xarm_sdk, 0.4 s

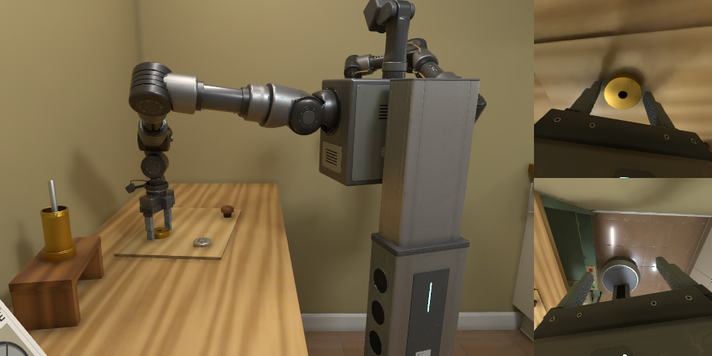R 607 -181 1081, 0 0 -100, 0 -100 0, 110. L 269 639 845, 0 0 -100, 78 -62 0, 74. Base. Camera -897 639 1283, 93 -28 -23, -28 -96 0
right.set_servo_cartesian([606.6, -180.9, 1081.5, 180.0, 0.0, 0.0])
right.set_gripper_position(850)
left.set_servo_cartesian([268.6, 639.5, 845.3, -180.0, 0.1, 51.6])
left.set_gripper_position(576)
base.move(0.0, 0.0, 0.0)

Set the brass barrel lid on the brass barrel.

right.set_servo_cartesian([606.6, -180.6, 1081.5, 180.0, 0.0, 0.0])
left.set_servo_cartesian([268.7, 640.1, 846.6, -180.0, 0.0, 51.6])
left.set_gripper_position(383)
